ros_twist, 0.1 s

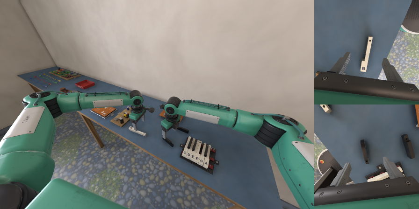R 543 68 101, 0 0 -100, 85 -52 0, 80. L 557 274 96, 0 -1 -100, -99 16 0, 80. Base. Camera 133 29 624, 76 22 -61, 28 -96 0

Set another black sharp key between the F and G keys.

right_twist: {linear: {x: 0.004, y: 0.000, z: -0.003}, angular: {x: 0.00, y: 0.00, z: 0.00}}
right_gripper: {position: 0.080}
left_twist: {linear: {x: 0.004, y: 0.000, z: -0.003}, angular: {x: 0.00, y: 0.00, z: 0.00}}
left_gripper: {position: 0.080}
cmd_vel: {linear: {x: -0.006, y: -0.001}, angular: {z: 0.03}}
